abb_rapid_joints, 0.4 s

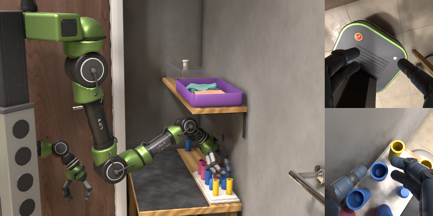R joints 22 6 108 -15 -64 143, 517 -521 835, -4 -65 -76, -100 2 3, 34, tips 0 -26 146, 12 25 147, -12 25 146. L joints -34 -32 117 23 -52 142, 258 60 645, 0 0 -100, 45 -89 0, 56, tips 0 37 145, 12 -36 147, -12 -36 146. Torso joints 528. Base. Camera -873 -1267 1480, 77 59 -24, 61 -80 0
T_ROB_R: MoveAbsJ [22.3,5.9,108.4,-15.5,-63.5,143.1], vmax, fine, tool0;
T_ROB_R: g_MoveTo 34.2;
T_ROB_R: Set_thumb [0.0,-26.3,145.8];
T_ROB_R: Set_index [11.5,25.0,146.5];
T_ROB_R: Set_middle [-11.5,24.9,146.3];
T_ROB_L: MoveAbsJ [-34.0,-31.6,117.4,23.3,-51.9,141.9], vmax, fine, tool0;
T_ROB_L: g_MoveTo 55.6;
T_ROB_L: Set_thumb [0.0,36.8,145.3];
T_ROB_L: Set_index [11.5,-35.9,146.7];
T_ROB_L: Set_middle [-11.5,-35.9,146.4];
Set_torso [528.0];
Set_base [0.0,0.0,0.0];

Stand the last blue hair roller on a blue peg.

T_ROB_R: MoveAbsJ [19.8,6.6,112.6,-11.4,-65.9,138.0], vmax, fine, tool0;
T_ROB_R: g_MoveTo 34.4;
T_ROB_R: Set_thumb [0.0,-26.4,145.8];
T_ROB_R: Set_index [11.5,24.3,146.5];
T_ROB_R: Set_middle [-11.5,25.0,146.3];
T_ROB_L: Set_index [11.5,-36.4,146.8];
T_ROB_L: Set_middle [-11.5,-36.2,146.4];
Set_base [0.1,-0.1,0.0];
